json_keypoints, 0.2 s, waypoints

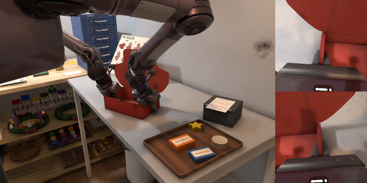R 533 -103 22, 55 0 -83, -1 -100 0, 9. L 534 107 22, 56 0 -83, 0 -100 0, 9. Base. Camera -201 -569 441, 75 56 -36, 58 -81 -5
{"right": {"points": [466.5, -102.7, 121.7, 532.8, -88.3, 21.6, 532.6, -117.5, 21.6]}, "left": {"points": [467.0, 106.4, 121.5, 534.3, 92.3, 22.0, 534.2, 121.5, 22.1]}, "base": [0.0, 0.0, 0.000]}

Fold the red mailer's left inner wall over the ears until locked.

{"right": {"points": [475.6, -104.2, 168.0, 530.2, -81.5, 61.2, 529.8, -126.8, 61.0]}, "left": {"points": [476.6, 104.9, 167.3, 531.9, 82.0, 60.8, 532.1, 127.3, 60.9]}, "base": [-0.1, 0.1, 0.000]}
